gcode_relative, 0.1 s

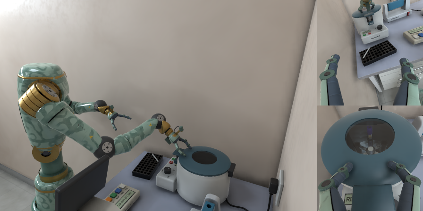R 561 -227 163, 56 -56 -61, -71 -71 0, 51, tips 0 -31 96, 0 30 96. L 336 71 187, 58 -73 -35, -81 -50 -30, 83, tips 0 50 96, 0 -49 97. Camera 224 -935 628, 27 91 -33, 96 -28 1

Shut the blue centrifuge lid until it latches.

T1 G91 G1 X0.2 Y1.0 Z11.5 A0.1 B0.1 C0.0 S79.1
T1 M100 (thumb) 0.0 -1.9 0.2
T1 M100 (index) 0.0 2.1 0.1
T2 G91 G1 X0.8 Y-0.5 Z-0.3
